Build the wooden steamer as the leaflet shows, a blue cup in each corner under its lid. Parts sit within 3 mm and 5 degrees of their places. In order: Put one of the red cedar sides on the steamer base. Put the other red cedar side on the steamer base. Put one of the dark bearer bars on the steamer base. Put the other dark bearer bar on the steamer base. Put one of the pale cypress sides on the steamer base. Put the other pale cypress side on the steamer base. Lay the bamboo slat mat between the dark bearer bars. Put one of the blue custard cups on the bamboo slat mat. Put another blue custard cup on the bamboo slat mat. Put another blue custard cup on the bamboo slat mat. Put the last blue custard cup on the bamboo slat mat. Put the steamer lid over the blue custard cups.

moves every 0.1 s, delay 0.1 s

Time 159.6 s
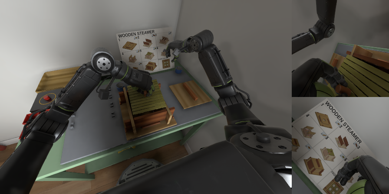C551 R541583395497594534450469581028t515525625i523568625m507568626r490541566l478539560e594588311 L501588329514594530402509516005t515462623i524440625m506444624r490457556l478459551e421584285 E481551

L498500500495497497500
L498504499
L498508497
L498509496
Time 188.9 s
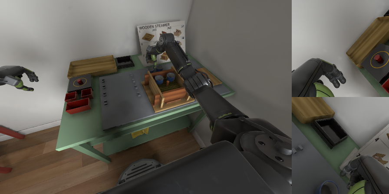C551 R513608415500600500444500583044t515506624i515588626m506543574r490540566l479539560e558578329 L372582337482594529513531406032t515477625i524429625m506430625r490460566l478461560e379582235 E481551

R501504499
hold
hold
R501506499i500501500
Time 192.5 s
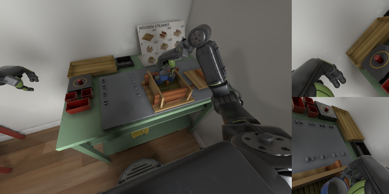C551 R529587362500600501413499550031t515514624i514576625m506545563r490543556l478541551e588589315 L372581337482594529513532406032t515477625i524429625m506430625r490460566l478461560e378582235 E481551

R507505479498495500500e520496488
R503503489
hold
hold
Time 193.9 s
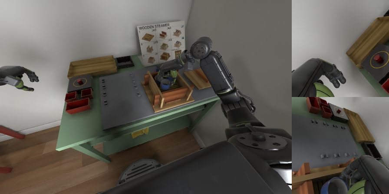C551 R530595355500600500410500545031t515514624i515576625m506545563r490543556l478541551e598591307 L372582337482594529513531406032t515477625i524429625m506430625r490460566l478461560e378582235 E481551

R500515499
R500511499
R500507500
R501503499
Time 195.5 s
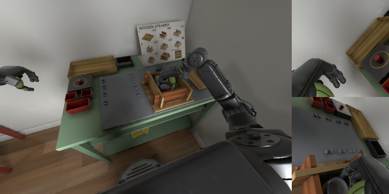C551 R530604355500600500411500545038t515509624i514581625m506544564r490543556l478541551e599595303 L372582337482594529513532406032t515477625i524429625m506430625r490460566l478461560e378582235 E481551

R501484499i501500500m500500506r500498506l500500503
R502473503501502500500t500496500i501505500m500499505r500499505
R502465511504506500500r500499505l501500502
R501465518507509502500i500504500m500500502r500500502
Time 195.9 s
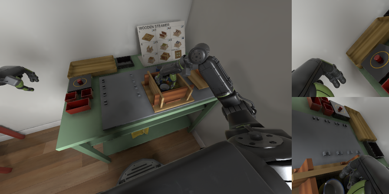C551 R530598355500600500411500546038t515510624i515583625m506544572r490540563l478540556e598592306 L372582337482594529513532406032t515477625i524429625m506430625r490460566l478461560e378582235 E481551

R500474524510512503500r500500501l500500502
R501484527511513504500l500500502
R501491527512514504500
R501495528512514505500
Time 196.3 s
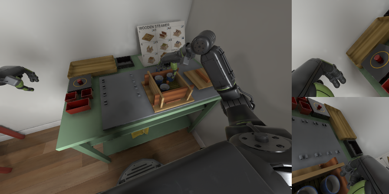C551 R530587366498599513420490559044t515506624i515587625m506544574r490540566l478539558e597589310 L372582337482594529513532406032t515477625i524429625m506430625r490460566l478461560e378582235 E481551

R501498528511513505500l500500501
R501500531509514505500
R501503533507515505500
R500505535504516505500
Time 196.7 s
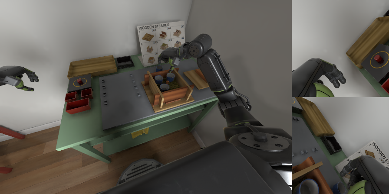C551 R531586379495596529435475571044t515506624i515587625m506544574r490540566l478539559e594592310 L372582337482594529513532406032t515477625i524429625m506430625r490460566l478461560e378582235 E481551

R500507537501517505500
R500509538497517504500
R500511537494516503500
R500512535492515503500
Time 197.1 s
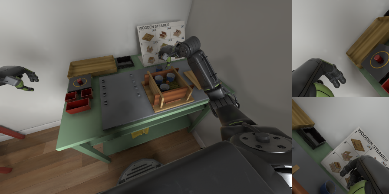C551 R531589395496595531455471585044t515506624i515587625m506544574r490540566l478539559e586593314 L372582337482594529513531406032t515477625i524429625m506430625r490460566l478461560e378582235 E481551

R500514534490515502500
R501517533489514501500
R501519532488514500500
R500524529488513500500
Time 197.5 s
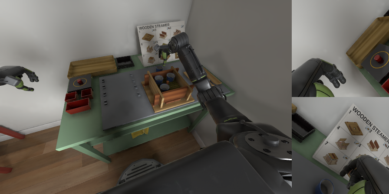C551 R531596410498599517476483596044t515506624i515587625m506544574r490540566l478539559e573589322 L372582337482594529513532406032t515477625i524429625m506430625r490460566l478461560e378582235 E481551

R500528525490511499500
R501528518492508499500
R501523509496505499500
R501514503
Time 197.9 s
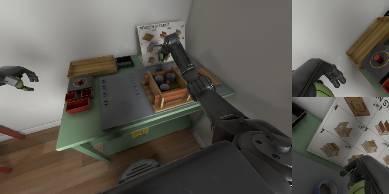C551 R531608420501600501492499600044t515506624i515587625m506544574r490540566l478539559e561581327 L372582337482594529513531406032t515477625i524429625m506430625r490460566l478461560e379582235 E481551

R501506500500501500500
hold
hold
hold
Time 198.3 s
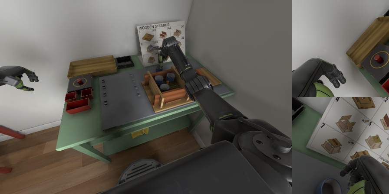C551 R531612421501600500494500600044t515506624i515587625m506544574r490540566l478539559e559581328 L372582337482594529513532406032t515477625i524429625m506430625r490460566l478461560e378582235 E481551

hold
hold
R500498499
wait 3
R500506499t500503500i500496500
R499512498500499501500t500508500i500491500m500500498r500500498l501500498
R499514498t500505500i500495500m500500499r500501500l501500500
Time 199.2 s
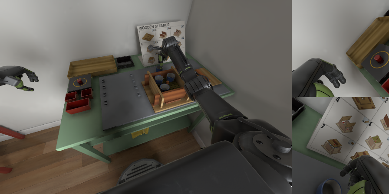C551 R531612421501600500494500600043t515507624i515587625m506544574r490540566l478539559e559581327 L372582337482594529513532406032t515477625i524429625m506430625r490460566l478461560e378582235 E481551

R501511499t500499500i500502500m500500501r500500501
R501506499m500500501
hold
hold
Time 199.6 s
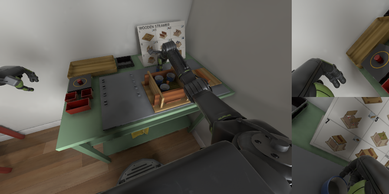C551 R530618421500600499493501600039t515509624i515584625m506544574r490540566l479539559e559583327 L372582337482594529513532406032t515477625i524429625m506430625r490460566l478461560e378582235 E481551

Rt500505500i500495500
hold
Rt500505500i500495500
Rt500504500i500495500
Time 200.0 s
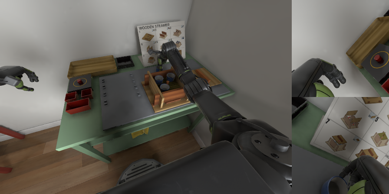C551 R530618421500600500493500600035t515512624i515581625m506544574r490540566l479539559e559584327 L372582337482594529513532406032t515477625i524429625m506430625r490460566l478461560e379582235 E481551

Rt500503500i500495500
Rt500503500i500499500
Rt501509499i501491499m500500499r500500499l500500499
Rt501520497i502480496m500500497r500500497l500500497
R501497499t502528494i503471493
R501490499m500500497r500500497
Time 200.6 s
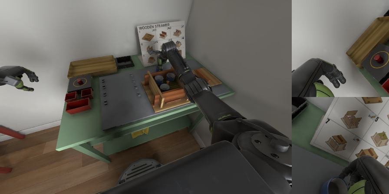C551 R530618421500600500493501600030t515515624i515577625m506544573r490540565l479540558e559583327 L372582337482594529513532406032t515477625i524429625m506430625r490460566l478461560e378582235 E481551

R501480499t502529493i503472493m500500497r500500497l501500498
R501467497500501500500t502527494i503474494m500500497r500500497l501501498
R502458492500502500500t502524495i503477495m500500497r500500497l501501498
R505453485500503500500t501521496i503479496m500500497r500500497l500500498
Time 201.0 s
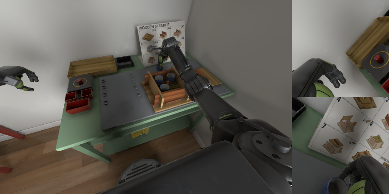C551 R530610420500600499494501600029t515516624i515577625m506544569r490540561l479540555e559581327 L372582337482594529513531406032t515477625i524429625m506430625r490460566l478461560e378582235 E481551

R508453477500505500500t501518497i502481497m500500497l500500498
R512460467500508500500t500516497i501483497m500500497r500501497l500500498
R514469459499510500500t500515498i501484497m500500497l500501498
R516478453499511500500t500514498i501485497m500501498
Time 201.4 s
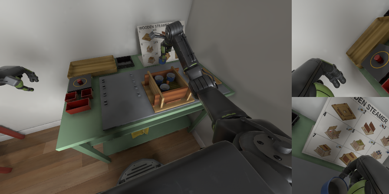C551 R533591411500600500501500600030t515516624i515577626m506544565r490540558l479540553e564580327 L372582337482594529513532406032t515477625i524429625m506430625r490460566l478461560e379582235 E481551

R516485451499512500500t501514498r499501499
R517492449499513500500m500501499l500501499
R516497449499513500500t501517497i502484497r500501499e524511488
R515500452499511500500r500502499e547489488
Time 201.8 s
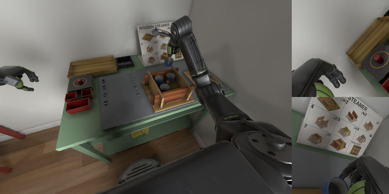C551 R540584391500600500519499598031t515515624i514577625m506545563r490541557l478541551e573586323 L372582337482594529513531406032t515477625i524429625m506430625r490460566l478461560e378582235 E481551

R515503455499511500500i502483497e561469487
R517507456498511500500t501518497e557463485
R515509456498511500500t501519497i502482497e546465484
R512509463498509500500e532473486
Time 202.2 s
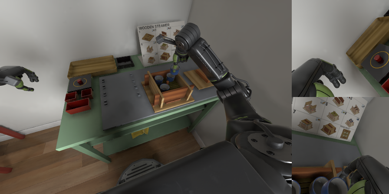C551 R546585372501600501535499594031t515515624i515577625m506545563r490543556l478542551e594577317 L372582337482594529513532406032t515477625i524429625m506430625r490460566l478461560e378582235 E481551

R509507473499506500500e521482489
R505504485499503501500t501518497e512490493
R502501494
R501499499499501500500
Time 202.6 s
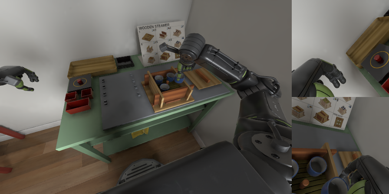C551 R549588361501600500544499590031t515515624i515577625m506545563r490543556l478542551e605569313 L372582337482594529513531406032t515477625i524429625m506430625r490460566l478461560e378582235 E481551

hold
hold
R500503500t501517497i502483497
R500510501e505497497
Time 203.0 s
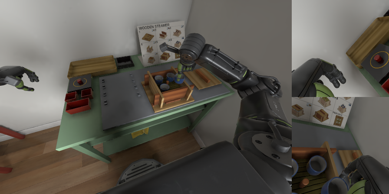C551 R550588361501600499544500590031t515515624i515577625m506545563r490543556l478542551e604569312 L372582337482594529513531406032t515477625i524429625m506430625r490460566l478461560e378582235 E481551

R500518501e507498495
R500522500e507503494
R500523499e504506495
R501519499
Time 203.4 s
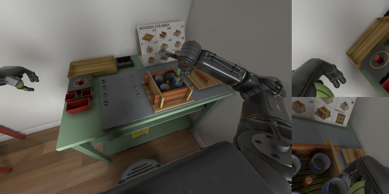C551 R549596361501600500544500590031t515515624i515577625m506545563r490543556l478542551e606569311 L372582337482594529513532406032t515477625i524429625m506430625r490460566l478461560e378582235 E481551

R501514499
R500510499
R500506499
hold
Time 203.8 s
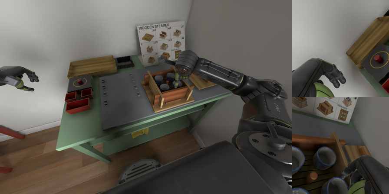C551 R549603361501600499544500590031t515515624i515577625m506545563r490543556l478542551e607571309 L372582337482594529513531406032t515477625i524429625m506430625r490460566l478461560e378582235 E481551

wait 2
Rt500508499i501492499
Rt500499500i500501500
Rt500498500i500502500
Rt500496500i500504500
hold
Ri500503500m500500501
Rm500499505r500499502l500499501
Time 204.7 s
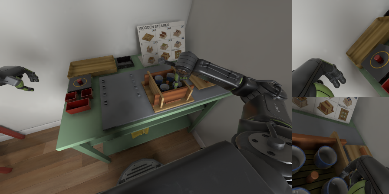C551 R549603361501600500544500590036t515511624i515581625m506545563r490543556l478542551e607571309 L372582337482594529513532406032t515477625i524429625m506430625r490460566l478461560e378582235 E481551

Rm500498507r500498506l501498505
R501493499m500498508r500498505l500498504
R501484500t500501500m500500506r500498504l501498506
R510478506501500500500m500501504r500498503l500499504
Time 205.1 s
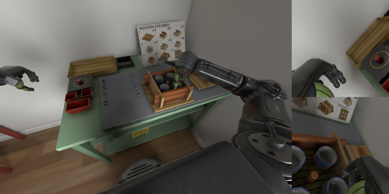C551 R549603361501600499544500590037t515510624i515582625m506543570r490541561l479540554e607571309 L372582337482594529513532406032t515477625i524429625m506430625r490460566l478461560e378582235 E481551

R524476515r500499503l501500504
R534478521501500500500l500500502
R537481523m500500501r500500502
R532486519500500500500r500500502
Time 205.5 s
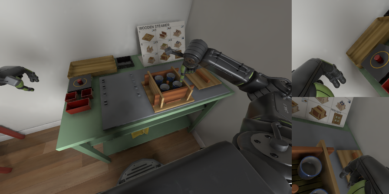C551 R558593367501600500544499590037t515511624i515582625m506544573r490539564l479539559e611566307 L372582337482594529513532406032t515477625i524429625m506430625r490460566l478461560e378582235 E481551

R522491513
R512494507500500500500r500501501
hold
R501498499500500500500
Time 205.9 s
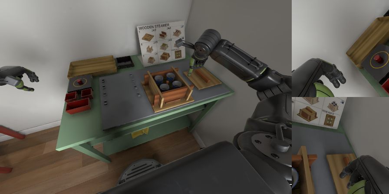C551 R568589374501600500544500590037t515511624i515582625m506544574r490540566l478539559e614563304 L372582337482594529513531406032t515477625i524429625m506430625r490460566l478461560e378582235 E481551

R500499499
hold
Rt500499500i501502500m500500501
Rt500494501i502508501m499501514
Rt500485501i505514501m499511534
Rt500480499i506516500m499542546
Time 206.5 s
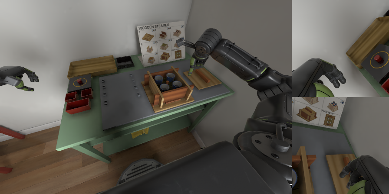C551 R568589374501600500544500590040t515510625i516585626m506543578r490540566l478539559e614563304 L372582337482594529513532406032t515477625i524429625m506430625r490460566l478461560e378582235 E481551

Rt500483498i506515498m501555535
Ri504509498m501549516
Rm501526502
Rm501511500
